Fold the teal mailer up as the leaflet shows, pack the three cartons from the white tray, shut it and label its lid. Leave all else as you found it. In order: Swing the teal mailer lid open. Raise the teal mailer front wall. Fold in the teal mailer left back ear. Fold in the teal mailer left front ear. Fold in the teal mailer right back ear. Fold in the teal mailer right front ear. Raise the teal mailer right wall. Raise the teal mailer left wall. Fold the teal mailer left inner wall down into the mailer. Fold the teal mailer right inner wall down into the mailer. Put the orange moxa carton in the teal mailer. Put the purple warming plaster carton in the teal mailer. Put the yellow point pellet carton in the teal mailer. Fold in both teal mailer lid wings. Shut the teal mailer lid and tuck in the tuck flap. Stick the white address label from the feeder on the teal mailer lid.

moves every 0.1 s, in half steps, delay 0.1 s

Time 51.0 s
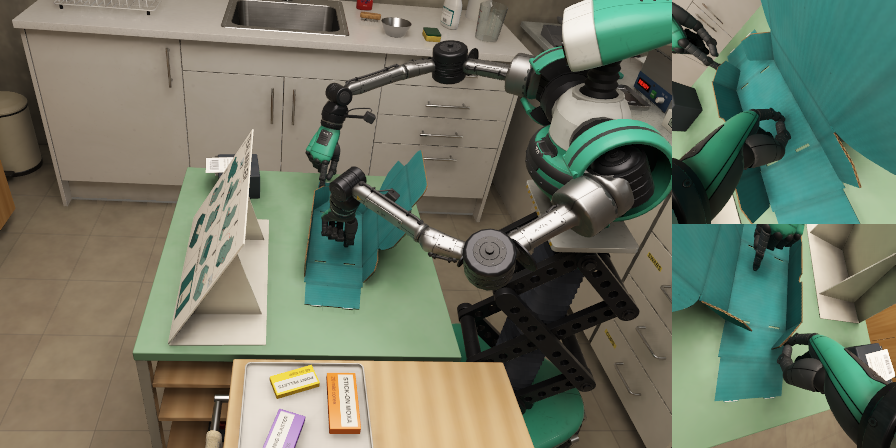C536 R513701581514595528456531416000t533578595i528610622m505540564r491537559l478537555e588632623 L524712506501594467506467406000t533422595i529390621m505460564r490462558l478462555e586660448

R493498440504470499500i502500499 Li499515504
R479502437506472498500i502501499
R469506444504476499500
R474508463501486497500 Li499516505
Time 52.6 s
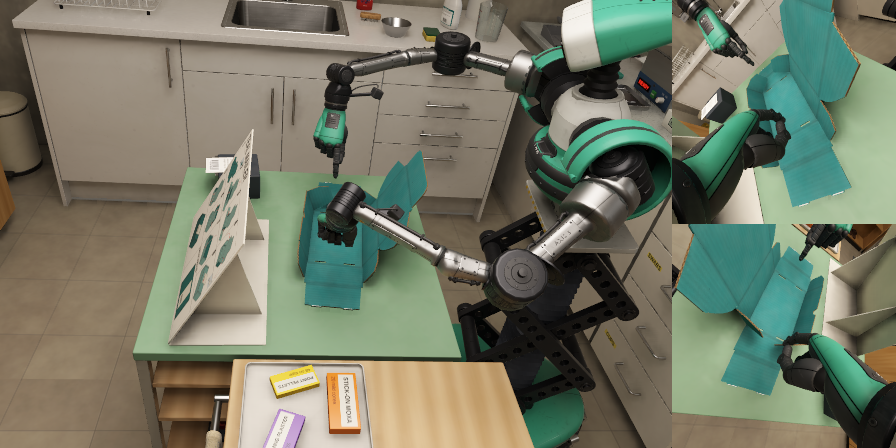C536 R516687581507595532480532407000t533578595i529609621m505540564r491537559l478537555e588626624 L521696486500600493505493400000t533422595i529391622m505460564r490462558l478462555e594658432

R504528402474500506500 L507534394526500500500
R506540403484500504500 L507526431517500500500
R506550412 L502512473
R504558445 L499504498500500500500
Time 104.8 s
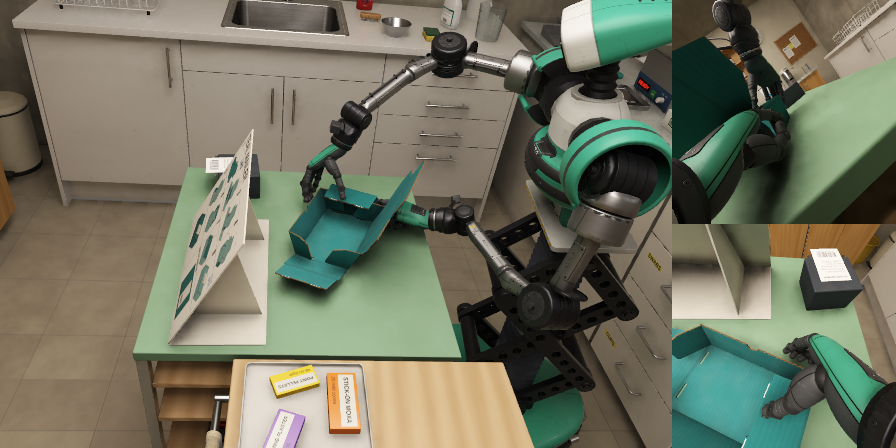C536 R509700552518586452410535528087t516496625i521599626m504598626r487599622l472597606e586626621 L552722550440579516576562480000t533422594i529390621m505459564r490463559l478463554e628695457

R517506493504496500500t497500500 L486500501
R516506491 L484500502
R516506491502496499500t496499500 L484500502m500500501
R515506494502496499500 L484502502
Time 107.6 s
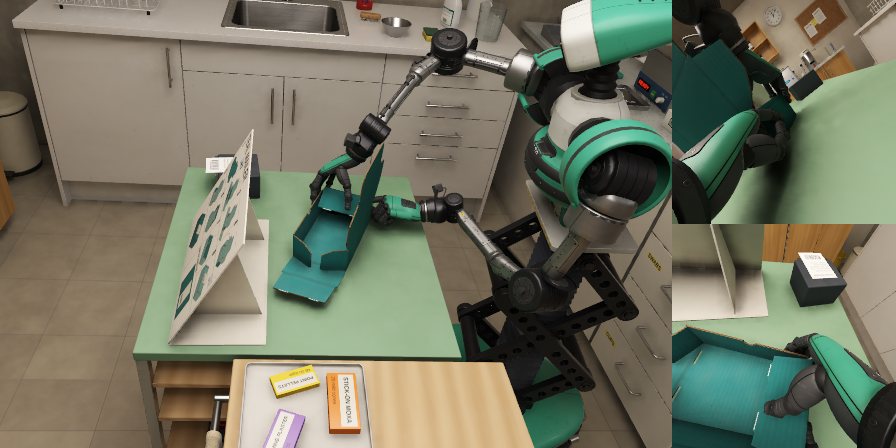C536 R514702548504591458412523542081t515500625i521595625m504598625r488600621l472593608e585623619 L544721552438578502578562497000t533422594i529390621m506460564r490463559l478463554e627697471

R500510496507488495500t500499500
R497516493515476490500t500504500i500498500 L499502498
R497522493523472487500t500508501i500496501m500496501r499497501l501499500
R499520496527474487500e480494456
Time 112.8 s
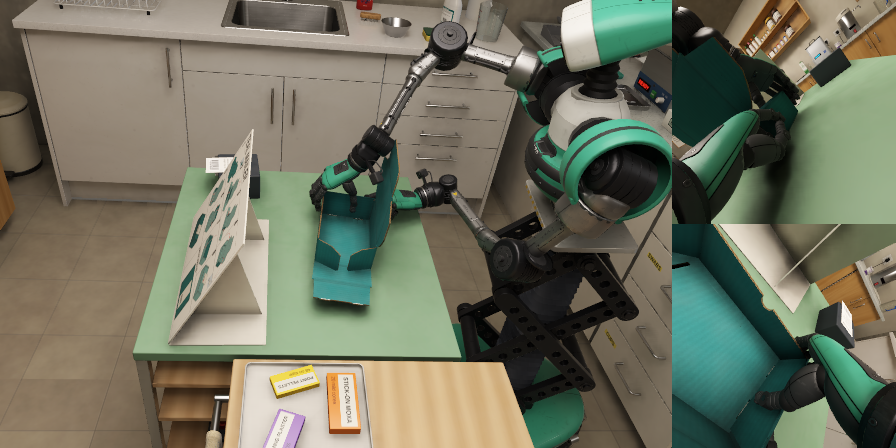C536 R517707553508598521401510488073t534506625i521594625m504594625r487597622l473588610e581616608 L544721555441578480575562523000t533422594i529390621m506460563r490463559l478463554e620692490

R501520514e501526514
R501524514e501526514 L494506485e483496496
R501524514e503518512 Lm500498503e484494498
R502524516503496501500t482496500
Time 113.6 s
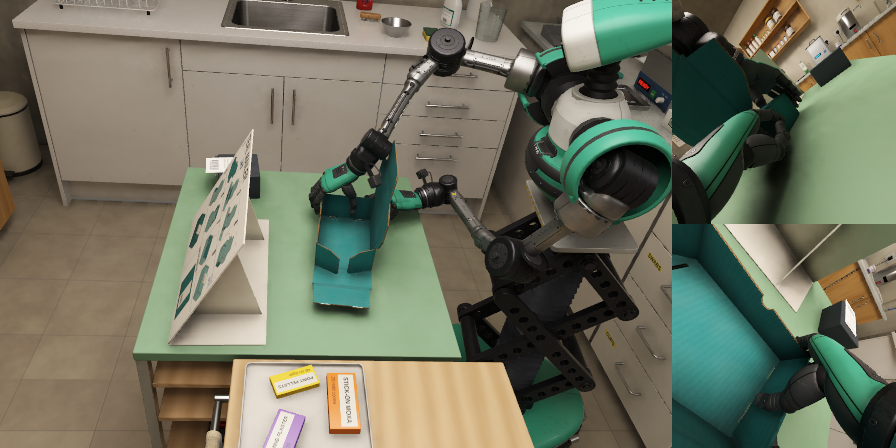C536 R517709553508597521401511489075t533504624i521594625m504593625r487597622l473588610e581620608 L545721555441578480575562523000t533422594i528392622m506460564r490463559l478463554e616691489

R502518510t485496500i500500501r500501500l499504499 L495504487i487498498e489496500
R501518504t485494500i500501501m500502500l499507498 L496504489e485494500
R499518498t486492500i500503500m500504500r500502500l499509496 L494504491i487498498m499499502e486492501
R499516496t486492500m500505500l500508497 L496504495i487497498e488494503
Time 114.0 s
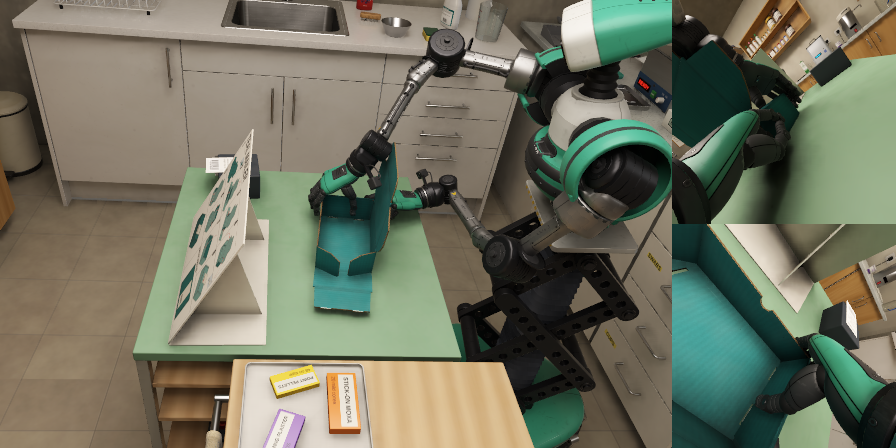C536 R517710552509597521401511489078t530502624i520596625m504595625r487598622l472592608e580621607 L545721555441578480575562524000t533422594i527391621m506459565r490463559l478463554e615691488

R500512494t485493500i501502500 L498504494i489498499e487492505
R499508492t483494499 L499504496i489498499e488494503
R496504491t482495499 L499502496e489492504
R496504491 L501502497i492499499m500500501e489494504
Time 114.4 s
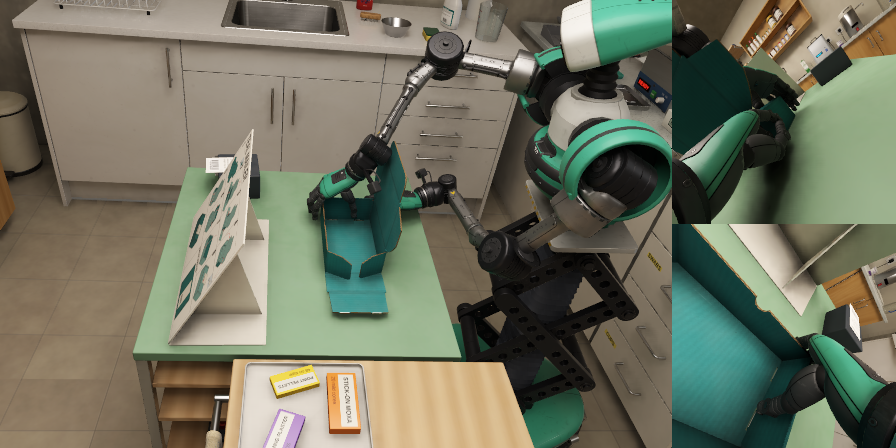C536 R517711549508597522401511488086t525497625i521599625m504599625r487599622l472598605e580622605 L545721555441578480574562524000t533422594i523389621m505459565r490463559l478463554e612689489

R496502491t483496498 L502502499i494500499e489492504
R496502491t484498498 L502504499i496500499m501500500e491494504
R496500495t485499498 Li497501500e494496502
Li498502501m500500499
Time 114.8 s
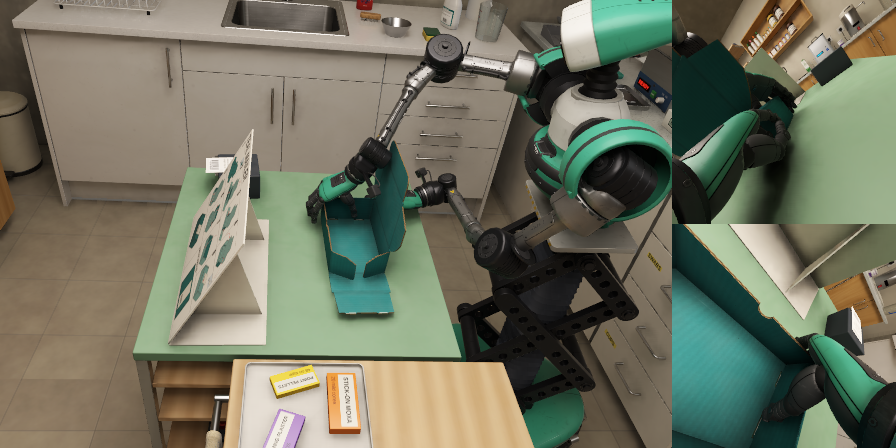C536 R516711546508597522401511488091t514492624i521599625m504599625r487599622l472599605e579622602 L545721556441578480574562525000t533422594i521387620m505459565r490463559l478463554e610688489

Rt490501499 Li499502501
Rt491502499 Li499503501
L501504497i500503501m500500499
Rt493503500 Li500504501
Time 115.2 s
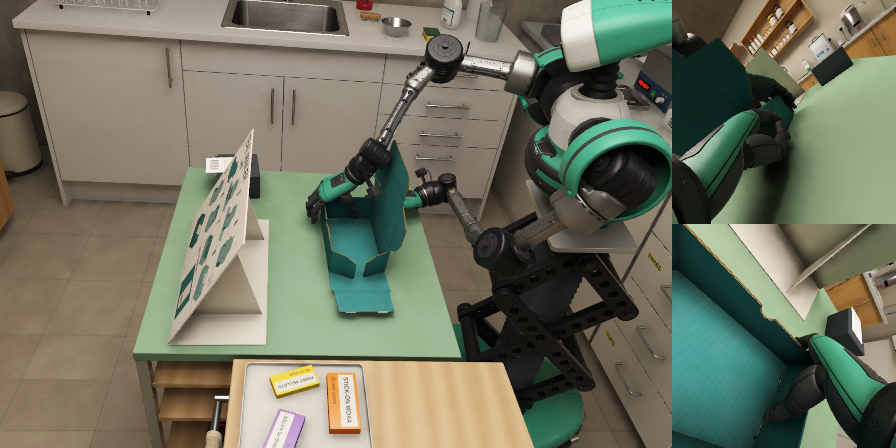C536 R516712546508597522401511488091t511493624i521599625m504599625r487599622l472599605e579623602 L545721556441578480574562526000t533422594i523388620m505459565r490463559l478463554e609688489

Rt495503500
Rt496503500 Li500503501
Rt497503500 Li500503502
R498498501t498504500 L502504499i500504502
R497498497 L503504503i501503502e495496504
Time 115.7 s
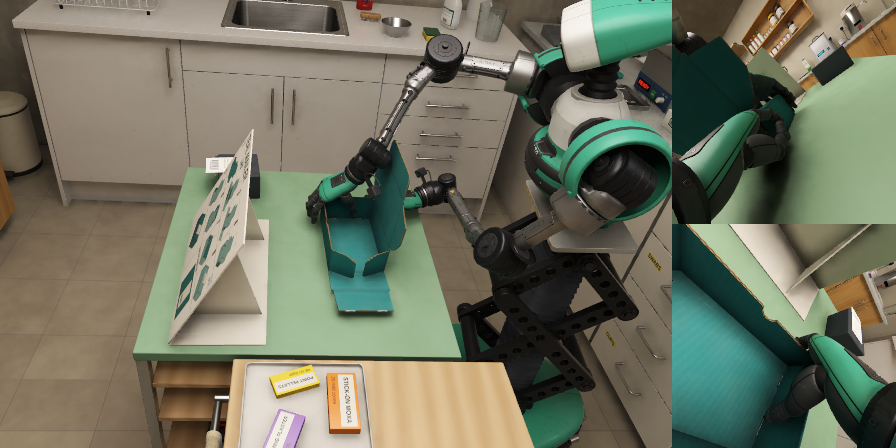C536 R516712546508597522401511487090t511494624i521599625m504599625r487599622l472599605e579623602 L545721556442578479574562526000t533422594i526390621m505459564r490463559l478463554e609688489

R496500495t499503501 L503502507i501502501e490492506
R497502493t500502501 L502500510i501501500e488490509
R499502492t501501501 Li501502500e492492507
Li501501500
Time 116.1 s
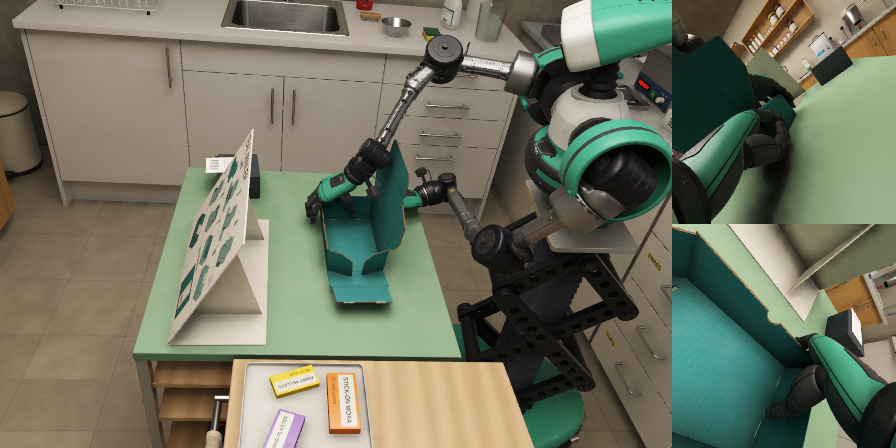C536 R515711545507597522401510487087t511496624i521599625m504599625r487599622l472599605e579623601 L545722557442579479574562526000t533422594i528392623m505459564r490463559l478463554e608686490

Rt501500500 L501502502i501498499
Rt501500500 L501502502i500497499
Rt502500499
hold
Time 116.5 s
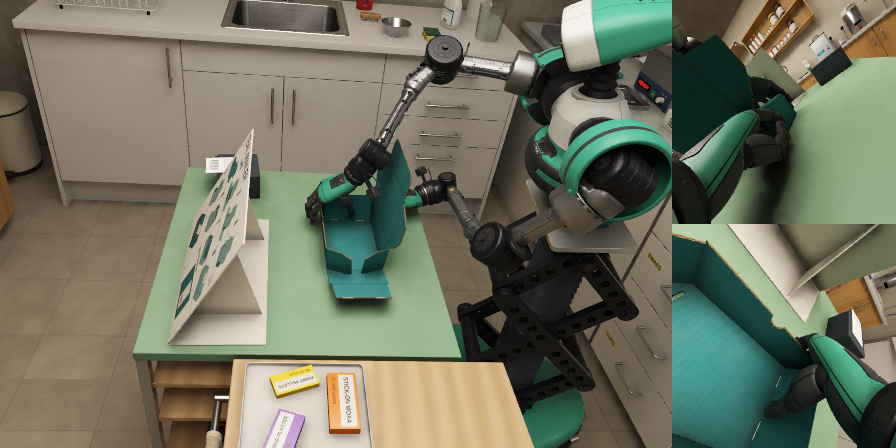C536 R515711544507597522401510487087t513497625i521599625m504599625r487599622l472599605e578623601 L545722557442579479574562527000t533422594i529392622m505459564r490463559l478463554e607686491

R500496506496506500500t501499500
R501488514488514498500
R504482520484522498500t500499500 L499504498i500499499
R505480524484524498500
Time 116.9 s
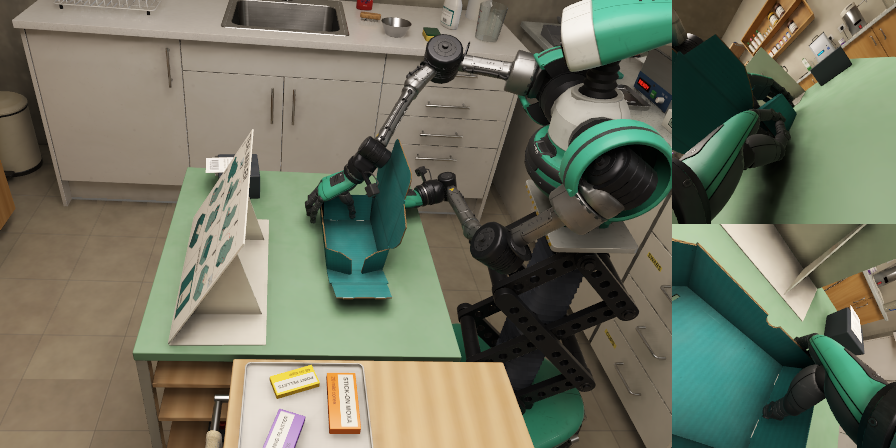C536 R516710545509598518401511491088t516496625i521599625m504599625r487599622l472599605e579622603 L545722557442579479574562527000t533422594i529391622m505459564r490463559l478463554e607686491

R505482524486526497500 Li499498499
R503488525488528498500t498499500 L502504499i499499500
R503496525492532501500 L501504497i499500500
R503498525494534502500e504496509 Li499500500
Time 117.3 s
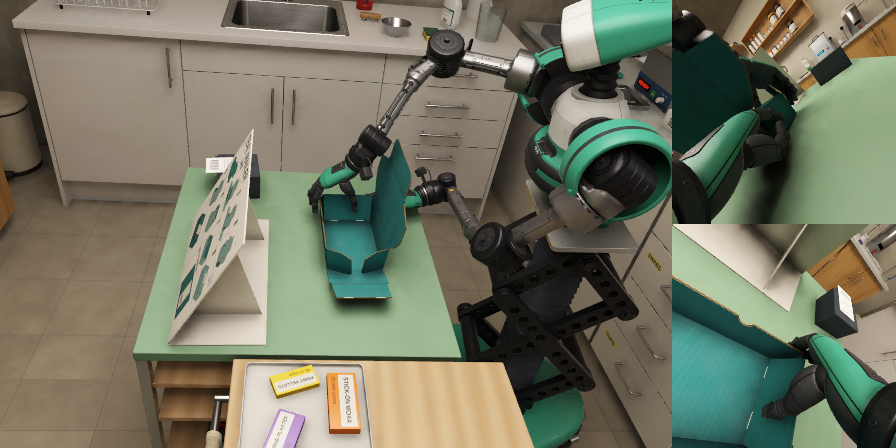C536 R517707550512599506401512509088t517495624i521599625m504599625r487599622l472599605e581621609 L545722557442579479574562526000t533422594i529390621m505459564r490463559l478463554e607686491

R503498525496534500500e502494506
R505498524496532500500t496500499 L500502496i498500501
R506502526496532501500
R508500525496532501500t495501499
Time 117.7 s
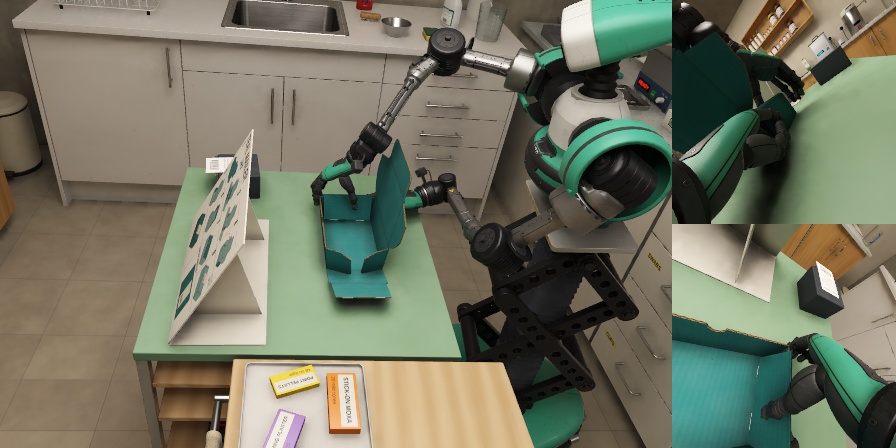C536 R517706554512599498406512532089t517495624i521599625m504599625r487599622l472599605e582621611 L545722557442579479574562526000t533422594i530389621m505459564r490463559l478463554e607686491

R506500519498526501500t494501500
Li497501500
Rt493501500
Rt493502500 Li497500500
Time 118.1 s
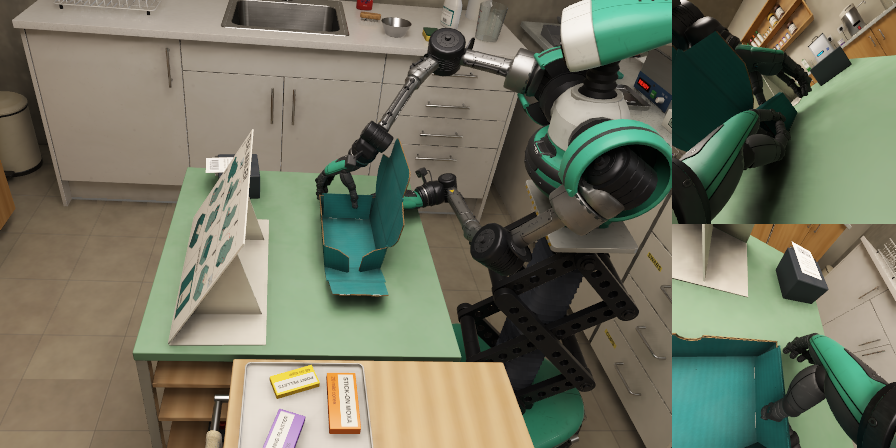C536 R518706558510599494413512548090t517494624i521599625m504599625r487599622l472599605e582621612 L545722557441578480574562526000t533422594i530390622m505459564r490463559l478463554e607686490

Rm500499500r500499500l500498501 Li496500500
Rm500487500r500487501l498493503
Rm500489501r499486501l497488505
Rm499490501r497486500l497487504
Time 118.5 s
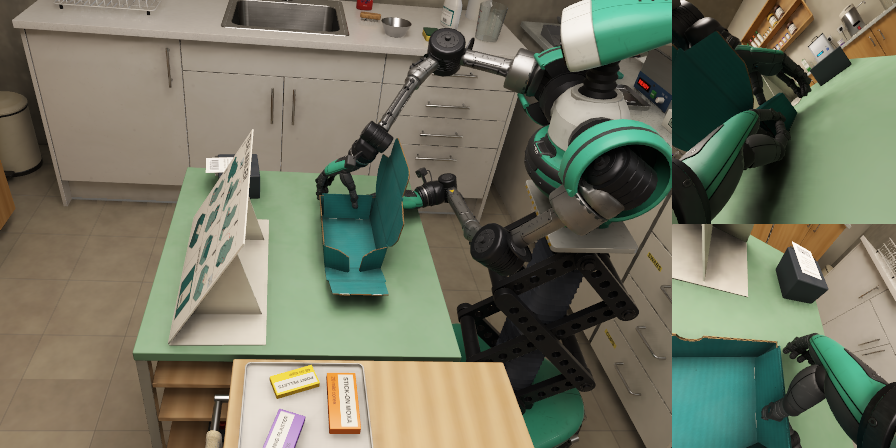C536 R518706558510599494413512548089t516494624i521599625m504598625r487598622l472597606e582621612 L545722557441578480574562526000t533422594i530390621m505459564r490463559l478463554e607686490

Rm500487498r498486499l498487503 Li496500500
Rm501487498r499487499l499487502
Rm501487497r501487498l500487501
Rm501487496r502487497l501488500
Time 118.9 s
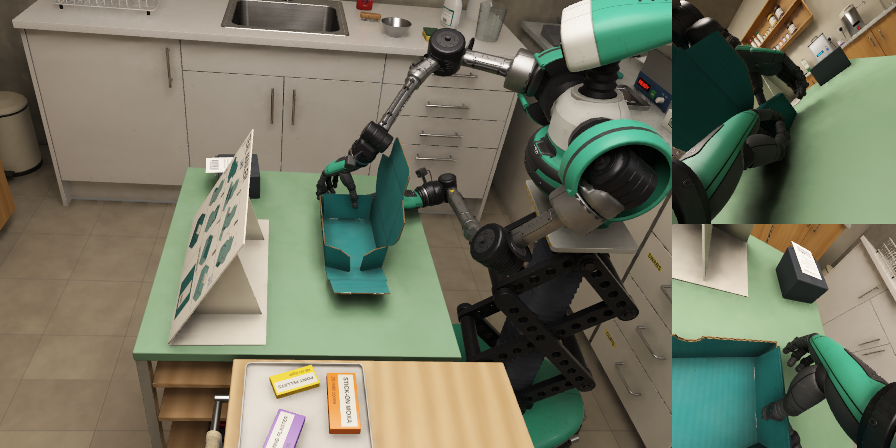C536 R518706558510599494413512548079t516494624i521599625m504578624r485575622l468579611e582621612 L545722557441578480574562526000t533422594i529390621m505459564r490463559l478463554e607686490

Rm500488496r502488496l503488500 Li496501500
Rm500488495r502488496l504489499
Rm500489494r501488495l505489498
Rm501489494r501489494l505489497 Li496501501
